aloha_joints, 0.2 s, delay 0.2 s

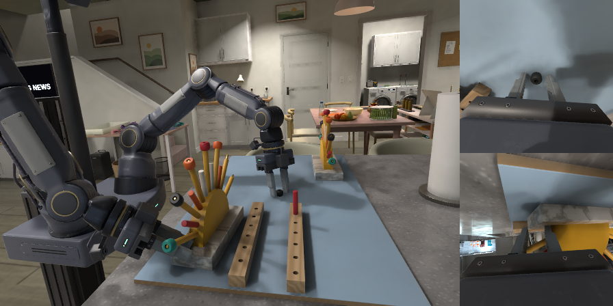R joints 34 15 -2 132 110 34 -163, 449 -303 54, 80 27 -54, -31 95 1, 30. L joints -3 54 20 70 -35 59 -13, 602 66 26, 12 -13 -98, 71 70 0, 38. Torso joints 528. Base. Camera 669 -749 361, -25 94 -25, 97 24 -7
[-0.058, 0.937, 0.345, 1.227, -0.620, 1.033, -0.224, 0.34, 0.589, 0.263, -0.029, 2.303, 1.920, 0.592, -2.850, 0.28, 0.528, 0.000, 0.000, 0.000]

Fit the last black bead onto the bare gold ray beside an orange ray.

[-0.059, 0.938, 0.345, 1.223, -0.619, 1.036, -0.225, 0.00, 0.577, 0.283, -0.033, 2.301, 1.949, 0.553, -2.887, 0.28, 0.527, 0.000, 0.000, 0.000]
